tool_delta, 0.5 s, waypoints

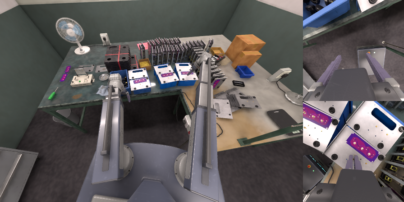R 368 674 783, -20 94 28, 81 0 58, 5. L -228 688 479, 0 100 0, 99 0 -11, 80. Camera 1611, 0 83 56, 100 0 0

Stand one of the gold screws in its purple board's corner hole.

R517562506505500502496 L500500500
